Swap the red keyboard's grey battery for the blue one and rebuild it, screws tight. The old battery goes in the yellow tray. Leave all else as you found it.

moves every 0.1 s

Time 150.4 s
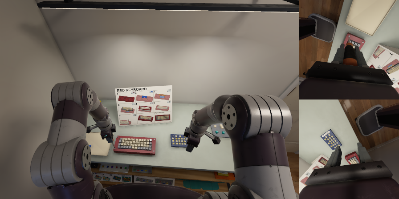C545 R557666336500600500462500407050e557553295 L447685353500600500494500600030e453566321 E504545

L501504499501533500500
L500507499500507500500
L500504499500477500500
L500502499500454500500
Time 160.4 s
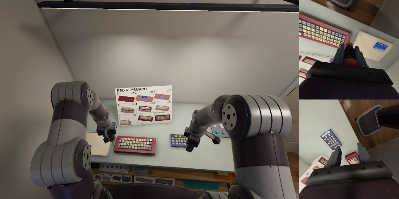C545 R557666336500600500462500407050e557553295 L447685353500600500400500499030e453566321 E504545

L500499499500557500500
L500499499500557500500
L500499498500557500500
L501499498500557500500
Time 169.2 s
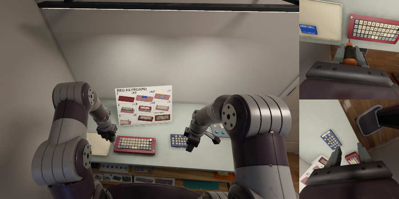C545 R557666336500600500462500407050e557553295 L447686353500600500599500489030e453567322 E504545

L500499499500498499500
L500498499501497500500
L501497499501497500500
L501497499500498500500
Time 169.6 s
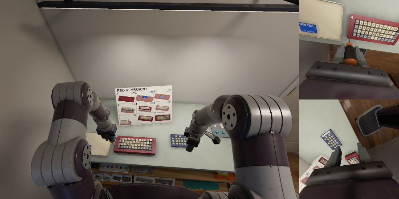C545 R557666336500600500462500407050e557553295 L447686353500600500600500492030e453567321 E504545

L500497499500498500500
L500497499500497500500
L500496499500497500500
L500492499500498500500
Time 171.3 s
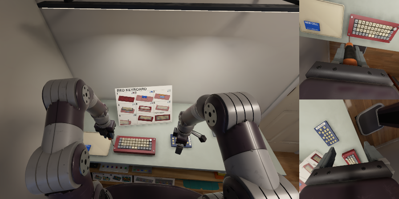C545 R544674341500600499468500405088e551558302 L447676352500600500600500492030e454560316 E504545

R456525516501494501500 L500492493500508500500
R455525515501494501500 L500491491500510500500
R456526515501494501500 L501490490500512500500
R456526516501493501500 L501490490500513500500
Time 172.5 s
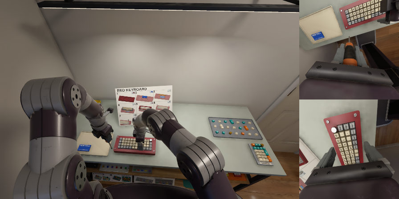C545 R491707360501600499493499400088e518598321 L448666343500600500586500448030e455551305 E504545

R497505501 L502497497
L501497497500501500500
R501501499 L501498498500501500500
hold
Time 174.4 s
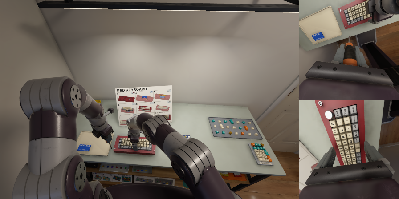C545 R482713362500600500494500400088e512608321 L448666342500600500585500447030e456551304 E504545

R494513501
R499508500
R501503499500500500488
R501500499
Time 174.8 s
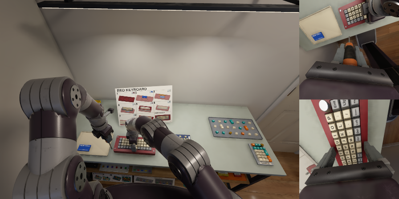C545 R480717362500600500494500400078e511613321 L448666342500600500585500447030e456551304 E504545

R500501499
R501502499
R501502499
hold
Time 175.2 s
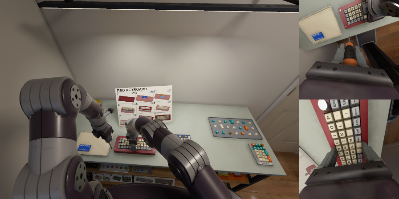C545 R480718362500600500494500400076e511613321 L448666342500600500585500447030e456551304 E504545

hold
R501501499500500500460
R501501499500500500460
R501501499500500500460
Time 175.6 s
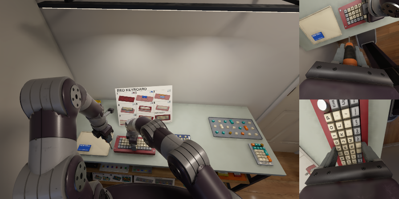C545 R480718362500600500494500400074e511613322 L448666342500600500585500447030e455551305 E504545

R501501499500500500490
R501501499500500500490
R501501499500500500490
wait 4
R502494499
R502488499
R501482500
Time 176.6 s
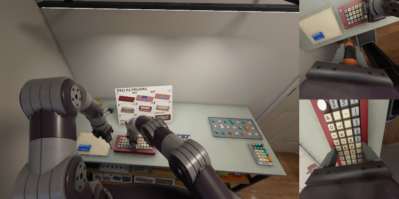C545 R480715362500600500494500400074e512611321 L448666342500600500585500447030e456551304 E504545

R500481499
R501485498 L501498497
hold
hold
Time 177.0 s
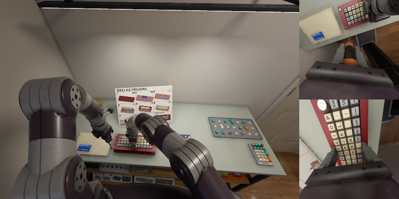C545 R480711362500600500494500400074e512607321 L448666342500600500585500447030e456550304 E504545

hold
hold
hold
R503487499
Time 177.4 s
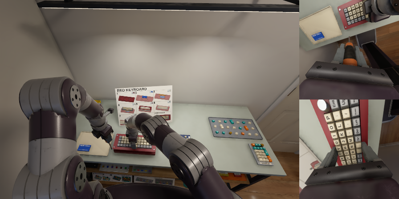C545 R480711362500600500494500400074e512607320 L448666342500600500585500447030e456550304 E504545

R506479499500501500500
R515483500500504500500
R524492501500506500500
R528497503500506500500
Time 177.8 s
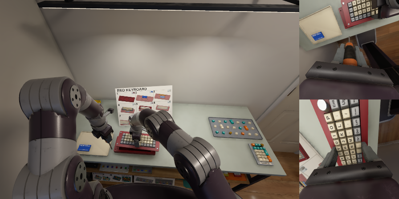C545 R488706363499600500488500401074e515600321 L448666342500600500585500447030e456550304 E504545

R528498502500506500500
R527498502500507500500
R527497502500507500500
R527497502500506499500
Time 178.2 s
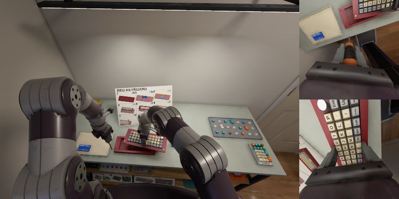C545 R499706365499600500478500402074e522597323 L448666342500600500585500447030e455551304 E504545

R527497502500506499500
R528498502500507500500
R528498502500507500500
R528498501500506500500
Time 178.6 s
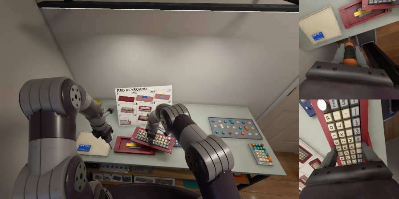C545 R511706366499600500468500405074e528595325 L448666342500600500585500447030e455551304 E504545

R527497502500506500500
R527498502500506500500
R527498502500506499500
R527497502500507499500
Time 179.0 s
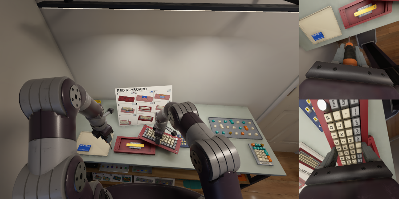C545 R523706368500600500459500409074e535594327 L448666342500600500585500447030e455550304 E504545

R527497502500507500500
R527498502500506500500
R526498502500506500500
R526498502500507500500
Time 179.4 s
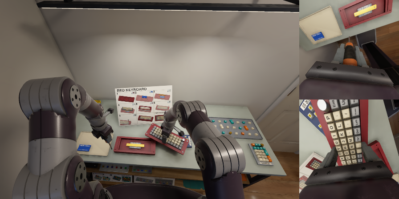C545 R535706370499600500450500413074e542593328 L448666342500600500585500447030e455550304 E504545

R527498502500507500500
R527498502500506499500
R527497502501506499500
R527497503501506500500
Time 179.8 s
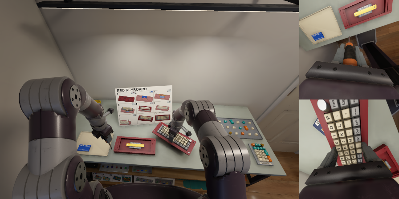C545 R547706371500600500442500419074e550593329 L448666342500600500585500447030e455550304 E504545

R526498502500506500500
R526498502500507500500
R526498502500507500500
R526498502500506500500
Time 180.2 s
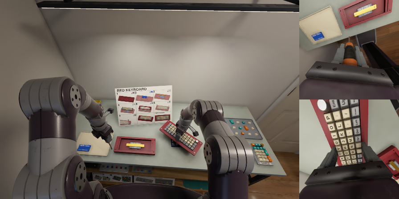C545 R559707373499600500434499425074e557594330 L448666342500600500585500447030e455550304 E504545

R527498502500506499500
R527497502500507499500
R526497503500507500500
R526498503500506500500
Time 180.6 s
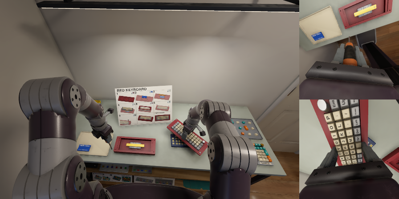C545 R570707375499600500426499432074e564595331 L448666342500600500585500447030e455550304 E504545

R526498502500506500500
R526497502501507500500
R526497502501507499500
R526498502500506499500
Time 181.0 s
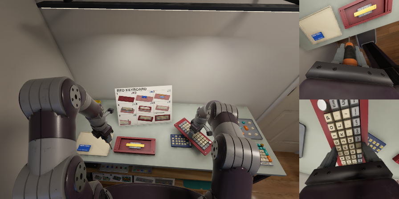C545 R582707376500600500420500440074e571597330 L448666342500600500585500447030e455550304 E504545

R526498502500506500500
R526497503500506500500
R526498503500506499500
R526498502500507499500
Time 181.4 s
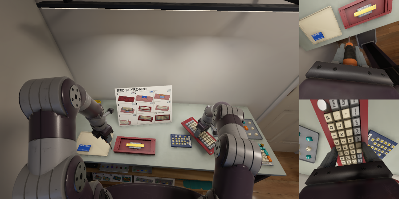C545 R594707378500600499415500448074e578601330 L448666342500600500585500447030e455550304 E504545

R526498502501507500500
R523502502501506500500
R519506502500504500500
R511505500500502499500
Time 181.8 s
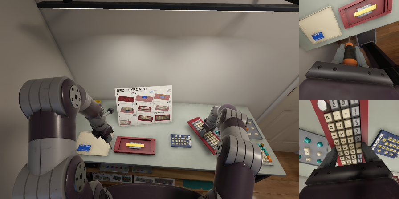C545 R604710380499600500411499455074e584607330 L448666342500600500585500447030e455550304 E504545

R503502500
R499499499
R498498499500500500500
R499497499
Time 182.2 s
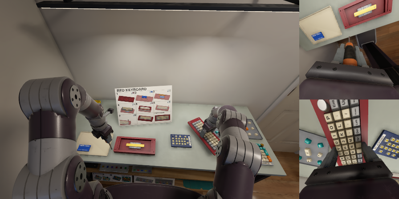C545 R604711380500600500410500455074e584608330 L448666342500600500585500447030e455550304 E504545

hold
hold
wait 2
R497496499
hold
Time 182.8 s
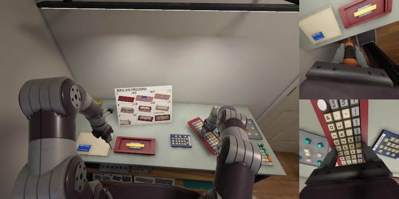C545 R603711380500600500410500455074e584608330 L448666342500600500585500447030e455550304 E504545

hold
hold
R500509499
R500520499
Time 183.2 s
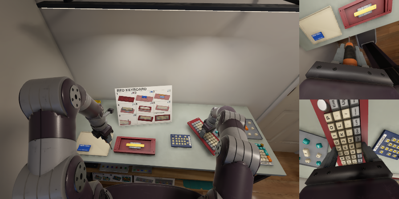C545 R604714380500600500410500455074e584610331 L448666342500600500585500447030e455550304 E504545

R500522498
R500517499
R500512499
R499509498
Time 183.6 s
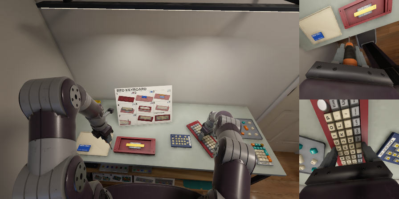C545 R604722380500600500410500455074e584618331 L448666342500600500585500447030e455550303 E504545

R499504498
R499500498
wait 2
R499499499
R499498499
hold
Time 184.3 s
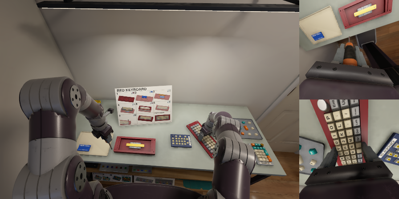C545 R604723380500600500410500455074e584619331 L448666342500600500585500447030e455551304 E504545

R500499499500500500513
hold
hold
hold
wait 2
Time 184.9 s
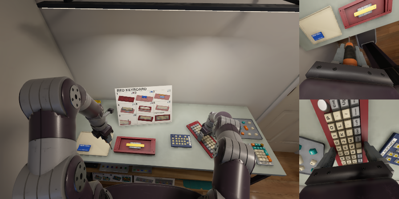C545 R604723380500600500410500455087e585620331 L448666342500600500585500447030e455551304 E504545

R499492499
R499483499
R498472498
R493465497500499500460
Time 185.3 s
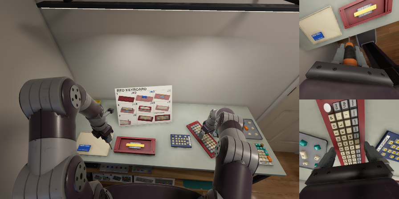C545 R603714380500600501411500455087e584613331 L448666342500600500585500447030e455551304 E504545

R474471495500494500460
R455483493500489500460
R444492492499486500477
R440496492499486501500
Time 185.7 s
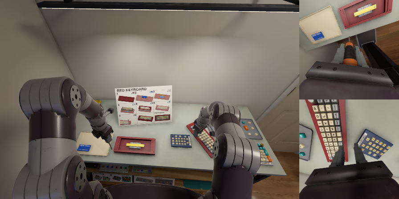C545 R584708377501600500419501441032e575600331 L448666342500600500585500447030e455551304 E504545

R439498492500486501500e465490500
R439499491500485501500e464494499
R440499490499485501500e463495498
R440499491500485501500
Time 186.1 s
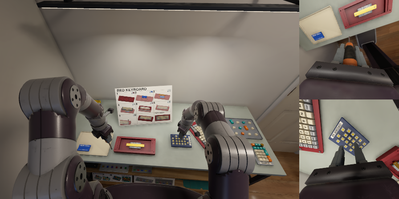C545 R557707373500600500434500425032e559595330 L448666342500600500585500447030e455550304 E504545

R439499492500485501500
R439499491499485500500
R440499492500485500500
R440499492500485501500
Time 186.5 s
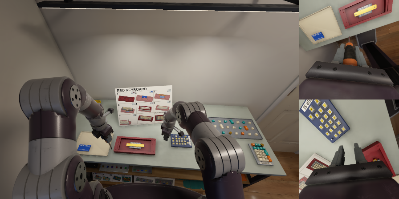C545 R531707369501600500453501412032e542594328 L448666342500600500585500447030e455550304 E504545

R440499491500486501500
R440499491500486501500
R439499492500485501500
R440499492500485501500
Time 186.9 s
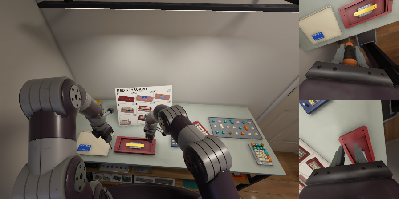C545 R504707366501600500473501404032e527597325 L448666342500600500585500447030e455550304 E504545

R441499493500485501500
R444500493500486501500
R454504493500489501500
R467508495500492501500
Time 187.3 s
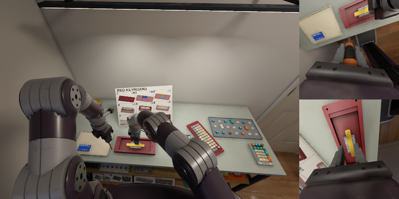C545 R483708362501600500491500400032e514603321 L448666342500600500585500447030e456550304 E504545

R482507497
R495504498500498501500
R500502499
hold
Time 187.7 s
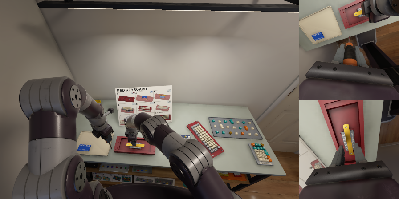C545 R479710362500600500494500400032e511607321 L448666342500600500585500447030e456550304 E504545

R501500499
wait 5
R502499499
hold
R502499499
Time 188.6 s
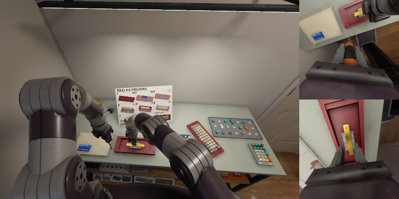C545 R480710362500600500494500400032e512607321 L448666342500600500585500447030e456550304 E504545

hold
hold
hold
R501507499
R501516498
